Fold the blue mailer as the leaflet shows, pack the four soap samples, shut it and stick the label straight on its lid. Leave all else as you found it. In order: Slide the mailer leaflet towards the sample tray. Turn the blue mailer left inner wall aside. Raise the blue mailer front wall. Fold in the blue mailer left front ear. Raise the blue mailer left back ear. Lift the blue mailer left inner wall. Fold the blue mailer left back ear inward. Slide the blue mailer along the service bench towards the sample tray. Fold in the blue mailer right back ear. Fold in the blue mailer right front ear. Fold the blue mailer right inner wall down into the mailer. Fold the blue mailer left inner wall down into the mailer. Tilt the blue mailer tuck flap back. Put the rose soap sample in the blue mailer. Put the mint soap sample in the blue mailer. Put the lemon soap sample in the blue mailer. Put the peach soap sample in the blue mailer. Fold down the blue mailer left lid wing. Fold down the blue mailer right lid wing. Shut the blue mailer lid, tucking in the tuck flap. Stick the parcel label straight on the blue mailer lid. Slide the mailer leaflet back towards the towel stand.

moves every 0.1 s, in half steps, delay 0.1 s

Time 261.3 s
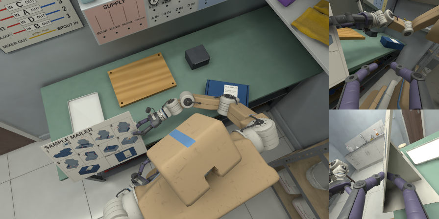C568 R454755323415523452468550581000t500495646i500509646e569738350 L478764287559519579578463450030t500523646i500477646e447736180

R578498531
R579498529
R579498529
R576496530
R573496530
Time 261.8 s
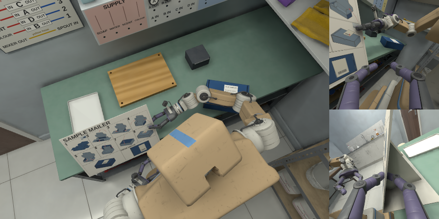C568 R474755331415523452467550581000t500495646i500509646e588736352 L478764287559519579578463450030t500523646i500477646e447736180

R576498530
R576498530
R574496529e559468503
R575496531
R574498529
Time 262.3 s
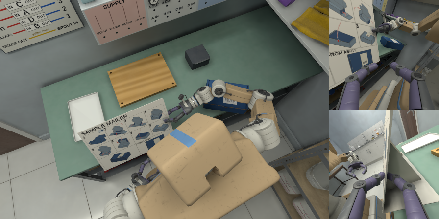C568 R494755339415523452467550581000t500495646i500509646e605730352 L478764287559519579578463450030t500523646i500477646e447736180

R574498529
R573498530
R570496538
R562498547500498500500
R552498557
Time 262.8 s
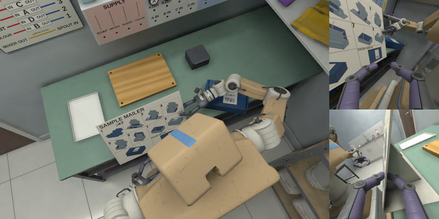C568 R513755348415522452467550580000t500495646i500509646e618722351 L478764287559519579579463450030t500523646i500477646e447736180

R541498564
R536498570
R534498570
R530496568
R525496558
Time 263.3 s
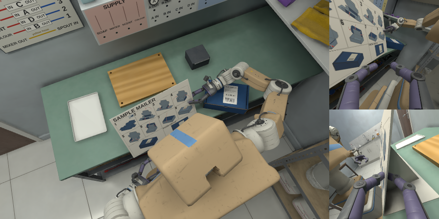C568 R525755365416522451467550580000t500495646i500509646e615716356 L478764287559519579579463450030t500523646i500477646e447736180

R519496546
R512498530
R508498516
R502496507
R500496500t500514493i500477488
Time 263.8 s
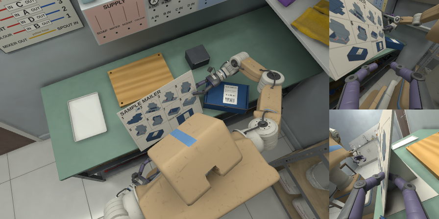C568 R529755377416522451467550580000t500496646i500509647e607710363 L478764287559519579579463450030t500523646i500477646e447736180

hold
hold
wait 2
R495498496
hold
hold
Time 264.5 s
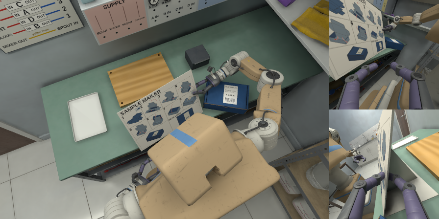C568 R529755377416522451467550580000t500496646i500509647e607709363 L478764287559519579579463450030t500523646i500477646e447736180

hold
L490502525500484500500
L480506551500470500500
L476508563500462500500
L476510563500460500500
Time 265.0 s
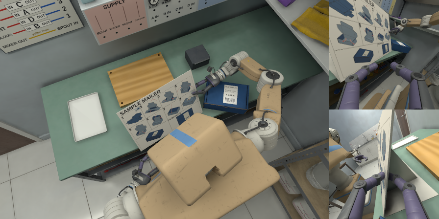C568 R529755377416522451467550580000t500496646i500509647e607709363 L475765294548519586584463461030t500523646i500477646e453738181

L475510564500460500500
L476508563500460500500
L475508564500460500500
Ri500476487 L477508561499464502500
R498496496 L476504553499476502500
